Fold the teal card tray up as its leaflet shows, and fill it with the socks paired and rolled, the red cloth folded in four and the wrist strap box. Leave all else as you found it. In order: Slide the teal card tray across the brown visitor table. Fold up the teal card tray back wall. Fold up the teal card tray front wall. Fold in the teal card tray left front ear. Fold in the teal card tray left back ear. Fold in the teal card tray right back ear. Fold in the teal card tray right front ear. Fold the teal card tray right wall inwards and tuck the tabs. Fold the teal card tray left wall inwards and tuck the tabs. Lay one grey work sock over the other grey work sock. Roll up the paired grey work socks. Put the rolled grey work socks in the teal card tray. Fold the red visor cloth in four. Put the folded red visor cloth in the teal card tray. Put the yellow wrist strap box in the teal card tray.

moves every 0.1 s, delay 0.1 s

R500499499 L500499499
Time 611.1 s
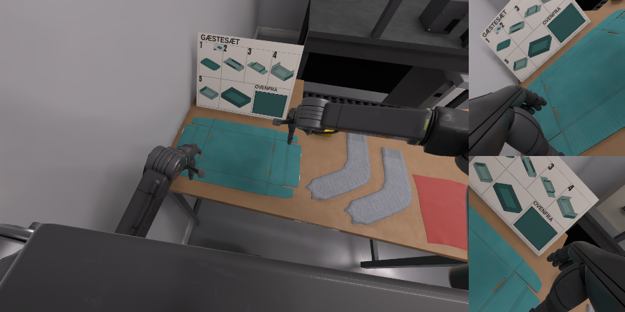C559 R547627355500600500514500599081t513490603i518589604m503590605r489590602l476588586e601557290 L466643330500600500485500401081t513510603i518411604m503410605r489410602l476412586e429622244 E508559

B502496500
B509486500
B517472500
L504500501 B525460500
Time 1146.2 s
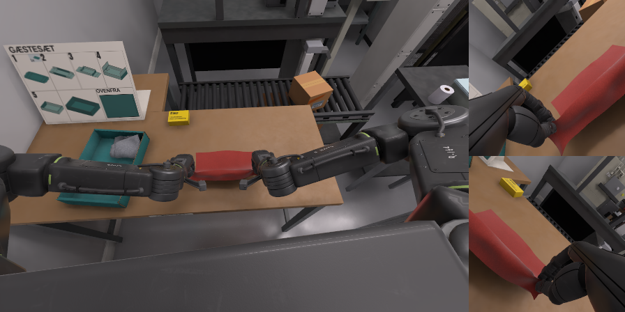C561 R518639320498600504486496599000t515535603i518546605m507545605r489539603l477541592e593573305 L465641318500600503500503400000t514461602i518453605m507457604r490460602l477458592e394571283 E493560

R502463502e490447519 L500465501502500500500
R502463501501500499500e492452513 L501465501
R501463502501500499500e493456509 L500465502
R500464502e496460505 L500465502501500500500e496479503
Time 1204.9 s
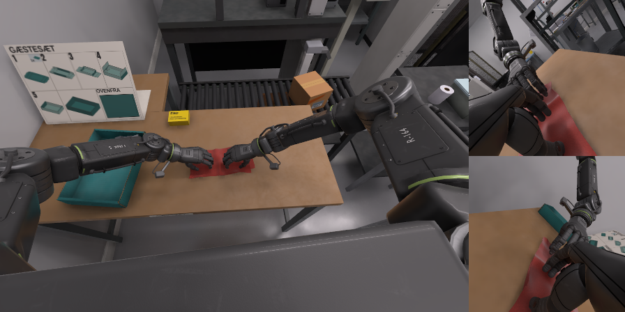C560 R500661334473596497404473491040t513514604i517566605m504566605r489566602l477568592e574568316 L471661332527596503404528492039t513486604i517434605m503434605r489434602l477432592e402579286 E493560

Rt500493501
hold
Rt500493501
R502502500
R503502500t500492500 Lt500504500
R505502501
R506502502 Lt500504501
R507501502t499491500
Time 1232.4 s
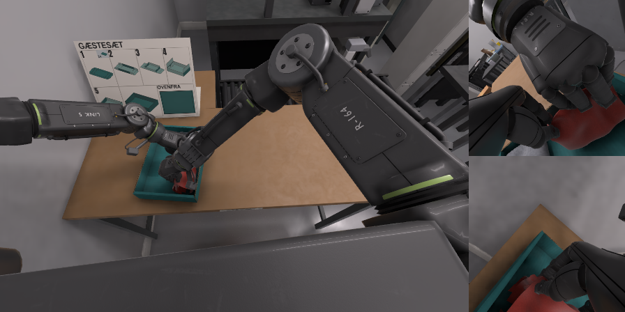C561 R452644313501600500400501508000t514533605i518545606m505544606r490539603l477540592e529548319 L454644333500600500400500508000t515468605i518456606m503458606r489462603l477460591e398553291 E493560

R479509501e483515493 L480509501
R481510501e485515493 L480509501
R486508500e487512494 L485508500
R492505499e492507496
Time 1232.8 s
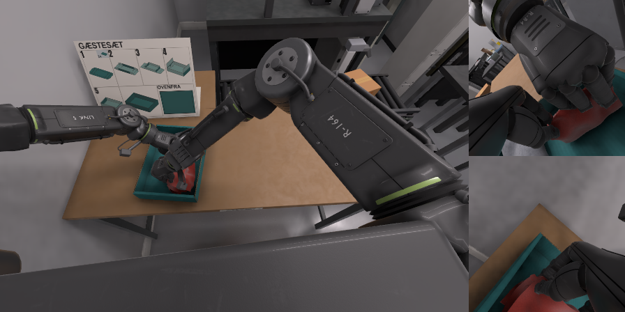C561 R446647313501600500400501508000t514533605i518545606m505544606r490539603l477540592e524552317 L447647334500600500400500508000t515468605i518456606m503458606r489462603l477460591e396555289 E493560

L498502499500500501500
hold
hold
L501499500
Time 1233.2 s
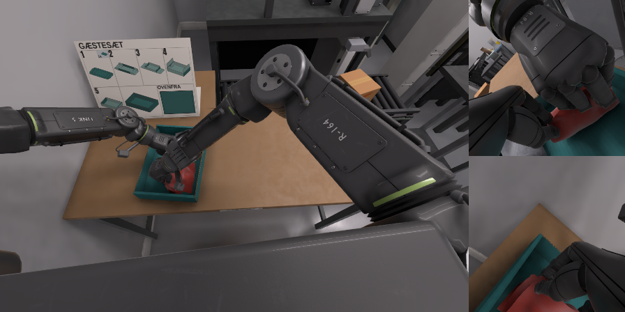C561 R444648313501600500400501508000t514533605i518545606m505544606r490539603l477540592e522553316 L446648334500600500400500508000t515468605i518456606m503458606r489462603l477460591e396556289 E493560

R501500499
R499503499 L498502500
R496506499 L496506499
R493510499e492513495 L493510500
R490513499e493518494 L490513500
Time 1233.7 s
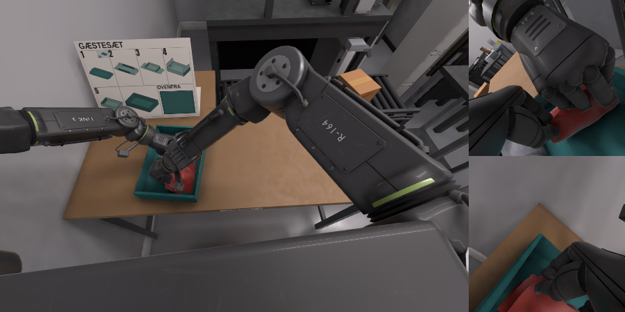C561 R444648313501600500400501508000t514533605i518545606m505544606r490539603l477540592e522554316 L445648334500600500400500508000t515468605i518456606m503458606r489462603l477460591e396556289 E493560

R489515500e492521493 L488515500
R488515500e491522492 L487515500
R487515500e489520490 L487515500
R486514500e488520489 L487514500
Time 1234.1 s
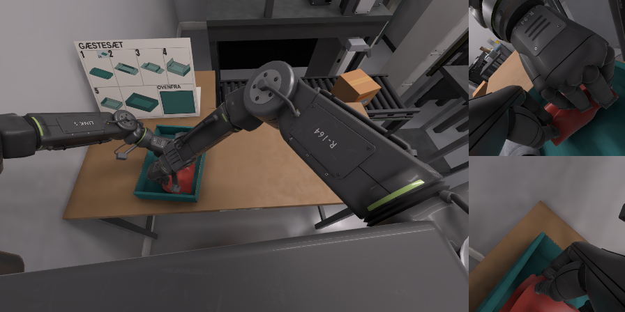C561 R441652314501600500400501508000t514533605i518545606m505544606r490539603l477540592e519560314 L442652334500600500400500508000t515468605i518456606m503458606r489462603l477460591e396560288 E493560

R487514500e487520489 L487514500
R487513500 L486513500
R487512500 L486512500
R487510499 L487510500
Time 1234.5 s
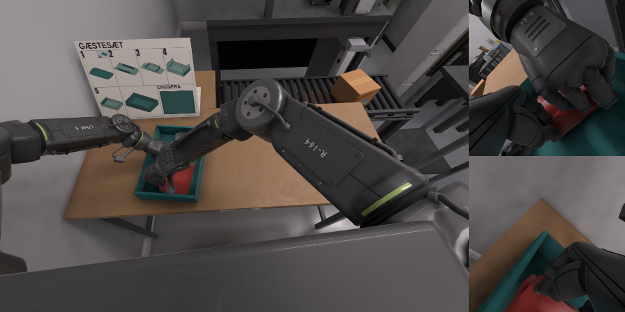C561 R436657314501600500400501508000t514533605i518545606m505544606r490539603l477540592e516565311 L438657335500600500400500508000t515468605i518456606m503458606r489462603l477460591e397564288 E493560

R489508499e494519489 L489508500
R492507499e498519491 L491506501
R496506499e500516494
L497502500
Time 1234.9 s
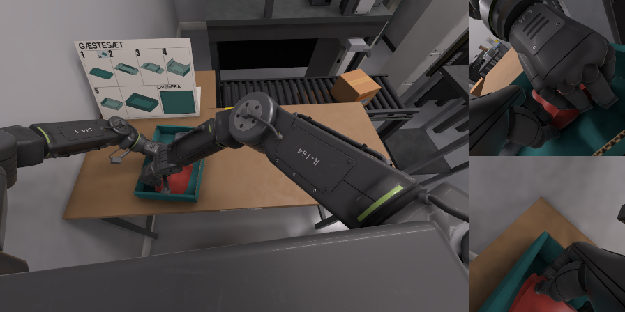C560 R432660314501600500400501508000t514533605i518545606m505544606r490539603l477540592e513570308 L434660335500600500400500508000t515468605i518456606m503458606r489462603l477460591e397566287 E493560

hold
hold
hold
hold
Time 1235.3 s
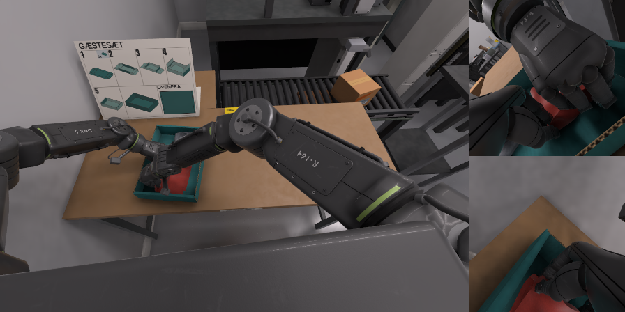C561 R431661315501600500400501508000t514534605i518545606m505545606r489540603l477540592e513572307 L433661335500600500400500508000t515468605i518456606m503459606r489462603l477460591e397567287 E493560

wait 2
R501499498
hold
Rt505539474i497474486m500487493r500499499l499500500 Lt504462476i497524487m501512493r500499500
Rt502526486i498484493m499494496r499504500l499504500 Lt501474486i498514493m501505496r500494500l498495501
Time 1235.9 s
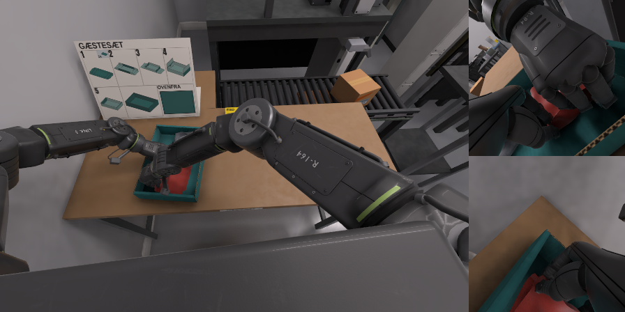C561 R431661315501600500400501508000t514534605i518545606m505545606r489540603l477540592e513572307 L433661335500600500400500508000t515468605i518456606m503459606r489462603l477460591e397567287 E493560

R501499499t500503497i499501499m500505499r500509500l498511501e504505499 L501498499t499495497i500498498m500492499r500489500l499488501
R501498499t499490500i499511500m502511500r500515499l500515500e505507500 Lt497508500i499490499m499488500r500484500l500484501
Rt498488500i498514500m501511500l500512500e506507500 L501497499t496510500i497486500m499488499r500489500
R502497498t499486501i498511498m500508500 Lt497512501i498488500m500490500r500492500l501494499
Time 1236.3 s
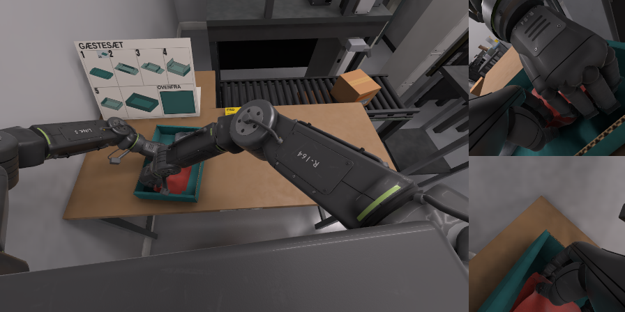C561 R431661315501600500400501508003t514534604i518548606m503549605r489548603l476549592e514573307 L433661335500600500400500508003t515468603i520453605m504451605r489453602l475450592e397567287 E493560

R502497498t500494500i500503498m500502499l501504500e506506501 L501497499t499506500i499495500m500496500r500496500l501497499
R502496498t500499500i500498499e506506501 L501497499t500501500i499500500
R502496499m500499500e506507501 L501496499m500501500
R501495499e506506500 L501495499m500501500
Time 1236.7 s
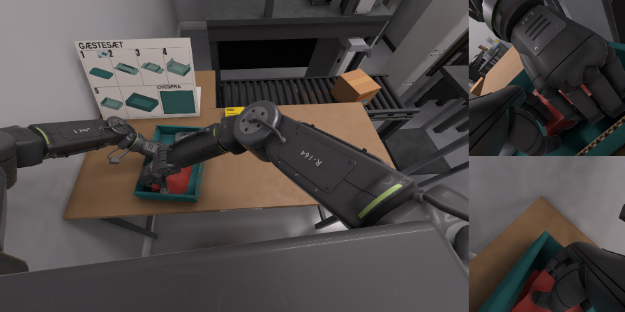C561 R431660314501600500400501508022t513522604i518557605m503556605r489556602l477557592e515574307 L433660335500600500400500508022t512478604i518443605m503443605r489444602l477443592e397566287 E493560

R501495499e505505500 L501495499i500501500
R501493498e505504501 L501493499
R500492498e505503501 L500492499
R499490498e504502501 L498490499
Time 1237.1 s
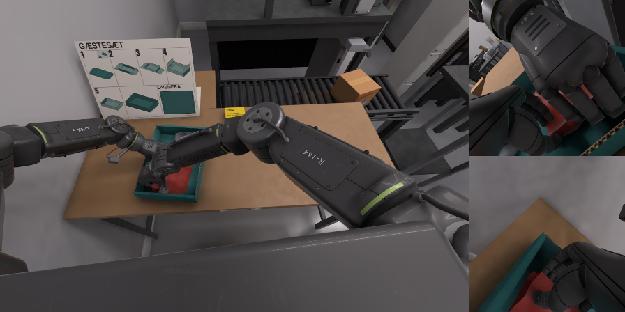C561 R431659314501600500400501508020t512523604i518555605m503556605r489556602l477557592e517575307 L433659335500600500400500508020t513477604i518444605m503444605r489444602l477442592e396565287 E493560

R497488499e502502500 L496488499
R496486499e501501500 L495486499
R496484499e502500501 L495484499
R497481499e505502502 L497481500
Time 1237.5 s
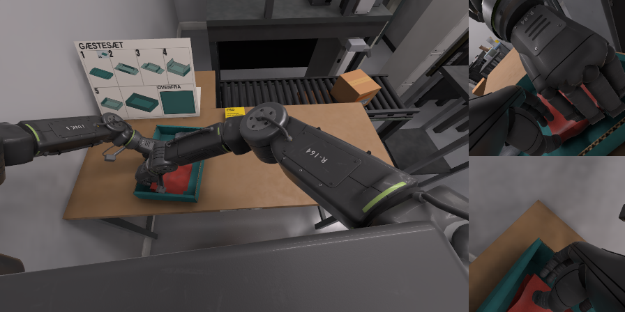C561 R430656314501600500400501508020t512523604i518555605m503556605r489556602l477557592e518576308 L431656335500600500400500508020t513477604i518444605m503444605r489444602l477442592e395563286 E493560

R499479499e508501504 L499478500
R502476499e512502505 L502476499
R505475499e514502506 L504475499
R507475499e515503506 L506476498
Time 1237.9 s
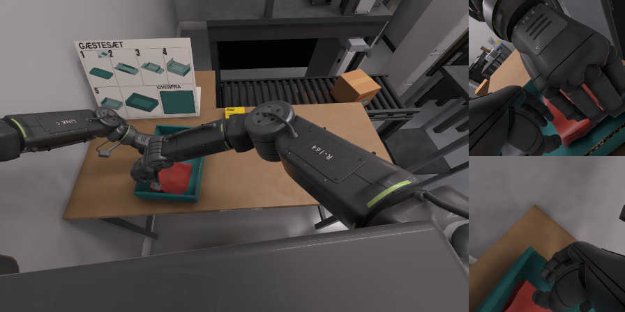C561 R429649314501600500400501508020t512523604i518555605m503556605r489556602l477557592e520576309 L431649335500600500400500508020t513477604i518444605m503444605r489444602l477442592e393559285 E493560

R507479498e514505504 L506479498
R505485499 L505485498
hold
L502496499
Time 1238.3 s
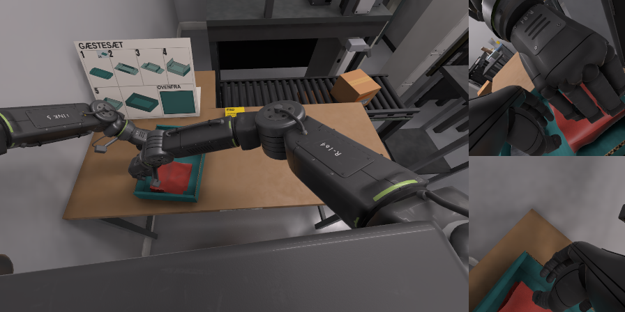C561 R430644314500600500400500508020t512523604i518555605m503556605r489556602l477557592e524577311 L432644335499600501400499508020t513477604i518444605m503444605r489444602l477442592e391555284 E493560

hold
hold
R512496499500502500500t500499500i500502500m500501500r500502500l500502500e512504503 L501495500t500502500i500498500m500499500r500498500l500498500
R524492499500505500500t500493500i500507500m500507500r500507500l500508500e527511505 L501490500t500507500i500493500m500493500r500493500l500493500
R541487499500509500500t500488500i500512500m500513500r501512500l500513500e547518506 L501484500t500513500i500487500m500488500r500487500l500489500
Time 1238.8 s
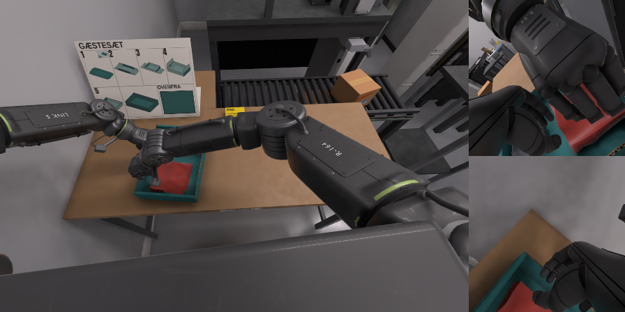C561 R431643314501600500400501508020t512523604i518556605m503556605r489556602l477557592e526577311 L432643335500600500400500508021t513477604i518444605m503444605r489444602l477442592e391554284 E493560

R554483501500513500500t500483500i500516500m500516500r501516500l500516499e559517506 L501478501t500516500i500484500m500484500r500485500l500486500
R562481506500517500500t500482500i500518500m500518500r500518500l500516497 L500475501t500514500i500486500m500486500r500487500l501489500
R565481511500520500500t500481500i500518500m500518500r500517500l500515495 L498473502r500492500
R563482517500522500500i500511501m500513500 L495473503500499500500
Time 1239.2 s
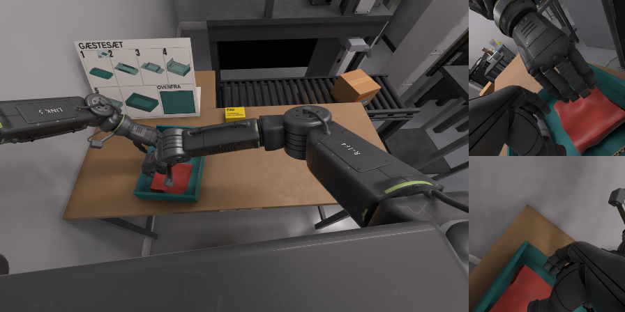C561 R444639315500600500402500519053t512507605i518573605m503572605r490573602l477575591e541582313 L432638336500600500400500508052t513493604i518428606m503428605r489428603l477427592e390551283 E493560

R560484521500523500500i500507500r500508500 L492474504500498500500l499498499
R557486523500524500500 L489476505500497500500
R556486525500524500500t500499500r500502500 L487477505500497500500
R555487526500524499500e545493496 L486478505500497500500
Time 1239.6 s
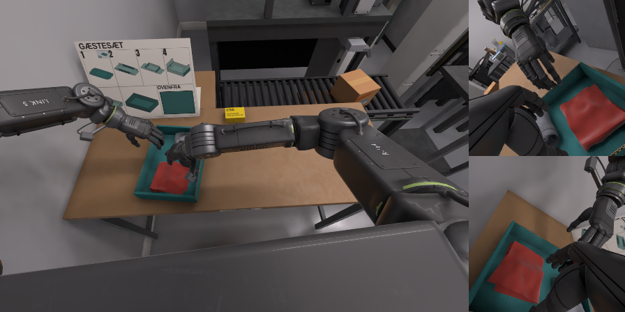C561 R460634320500600500408500539079t512494604i518585606m503585606r490585602l477584587e559583313 L430631337500600500400500507060t513497604i518424605m503424605r489425603l477425592e388547281 E493560

R553487529500524499500 L485478506500496500500e494499493
R548488537500524499500 L484479505500496500500
R542489546500524499500 L484479506500496500500
R536491555500524500500 L484479505500496500500
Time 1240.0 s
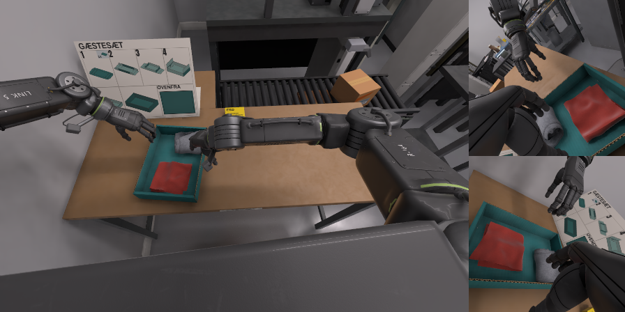C561 R476630328500600500420500560080t512493604i518586605m503585605r490586602l477585587e572581312 L426624339500600500400500503060t513497604i518424605m503424605r489425603l477426592e386545279 E493560

R533491561500524500500 L484479506500496500500
R530492564500524500500 L484479506500496500500
R529491565501524500500e498489506 L484479506500496500500
R528491566501524500500 L484479506500496500500
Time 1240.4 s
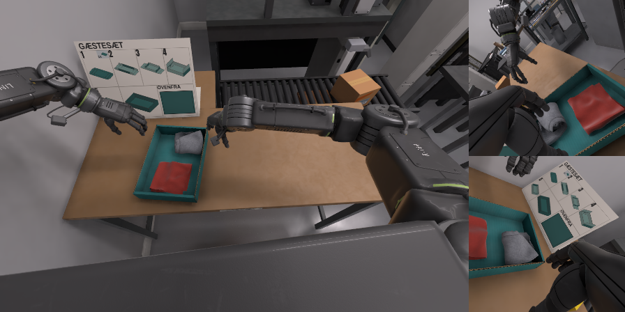C561 R487628344500600500438500578080t512493604i518586605m503585605r490586602l477585587e576578311 L420618341500600500400500499060t513497604i518424605m503424605r489425603l477426592e384544277 E493560

R527492566501523500500 L484478506500496500500
R525492567501524500500 L484478506500496500500
R521494566501524500500 L484478505500496500500
R516496565501524499500 L484478506500496500500
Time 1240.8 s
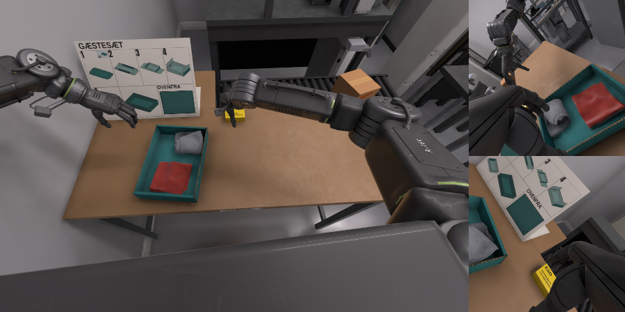C561 R496625367500600499461501592080t512493604i518586605m503585605r490586602l477585587e574575313 L415611343500600500400500494060t513497604i518424605m503424605r489425603l477426592e384542275 E493560

R511497563501524499500 L485479505500496500500
R508498554501520499500 L487482504
R505499542501516500500 L490486503500498501500
R504499526501510500500 L494491502500498501500
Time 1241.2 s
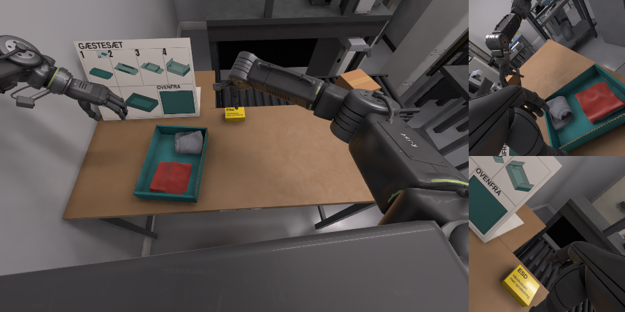C561 R500624387501600499485501599080t512493604i518586605m503585605r490586602l477585587e563574316 L410605345500600500400501490060t513497604i518424605m503424605r489425603l477426592e383540274 E493560

hold
hold
R501499500501501500500
hold
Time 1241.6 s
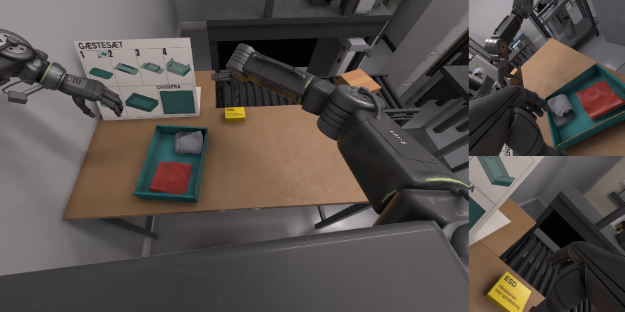C561 R501624393500600499494501600080t512493604i518586605m503585605r490586602l477585587e558573317 L408603346500600500401500489060t513497604i518424605m503424605r489425603l477426592e383539274 E493560

hold
R500500499
R501505499e498502501 L501503498e502504504
R501512499e498510501 L501511498e502512504
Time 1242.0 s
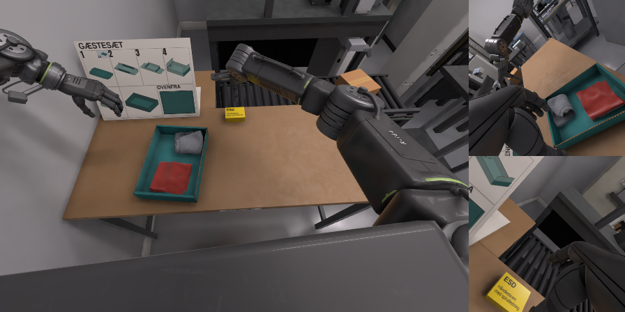C561 R501624393501600500494500600080t512493604i518586605m503585605r490586602l477585587e557573317 L408603346500600500401500488060t513497604i518424605m503424605r489425603l477426592e383539274 E493560

R501522499e498519501 L502522498e502522504
R501530499e497528500 L502530499e502530504
R501535499e497532500 L501535499e502534504
R501536499e497534499 L501535499e502535504
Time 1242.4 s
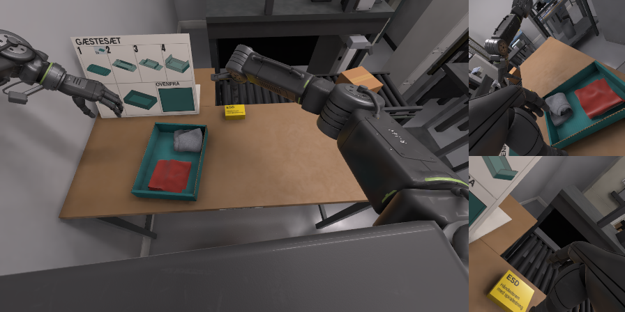C561 R501625394501600500494500600080t512493604i518586605m503585605r490586602l477585587e557572318 L408603346500600500401500488060t513497604i518424605m503424605r489425603l477426592e383539275 E493560

R501534498e497533500 L501533499e502535504
R501528498e498531500 L501528499e502532503
R502519498e499524501 L501519499e502525502
L501510499500500500500
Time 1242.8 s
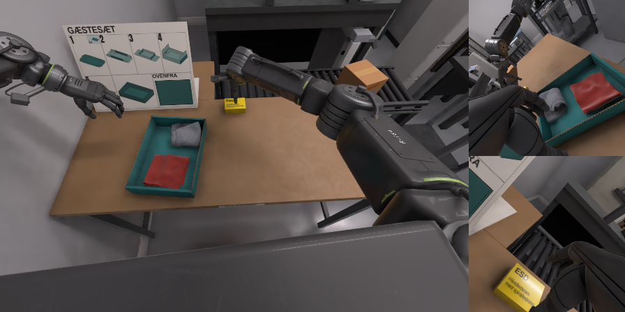C561 R501626393501600500494500600080t512493604i518586605m503585605r490586602l477585587e557572318 L408604346500600500401500488060t513497604i518424605m503424605r489425603l477426592e384539275 E493560

R502503499
hold
hold
R500500499t500501500i500501500l500503499
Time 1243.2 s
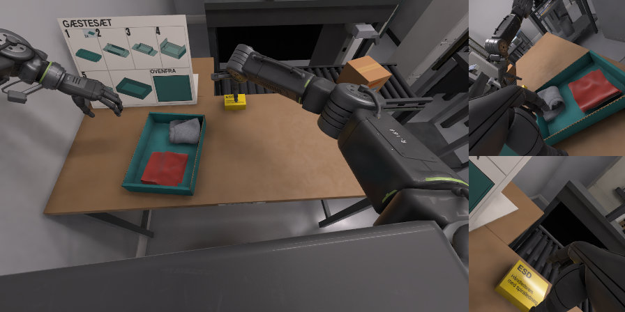C561 R501624393501600500494500600080t512493604i518586605m503585605r490586602l477585587e558572318 L408603346500600500401500488060t513497604i518424605m503424605r489425603l477426592e384539275 E493560

R500504501501500500500t500503500i500498500r500497500l500500501
R500509503502500500500t500511502i500496501m500497500l500498501
R499516506504499500500t500502500i500501500m500498500r500498500l499500500
R499522508505499501500t500505501i500502500m500499500l500499501
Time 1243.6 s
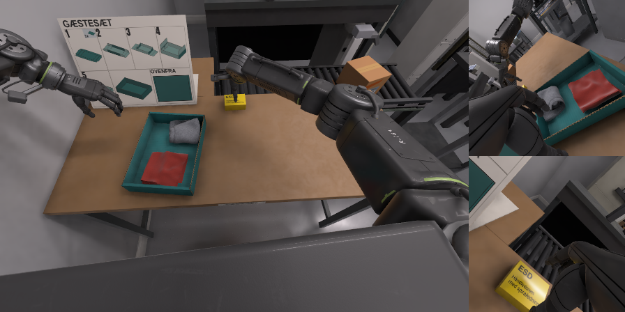C561 R501626394501600501494499600071t512499605i518581607m503584605r490583602l477583588e557572318 L408603346500600500401500488060t513497604i518424605m503424605r489425603l477426592e384539275 E493560

R499524507505499501500t501516501i500496501m500496500
R499524505505500501500t500497499i500499499m500499500
R500521503t500505500i500499500m500498500
R501519501502500500500t500489498i500503498m500501499
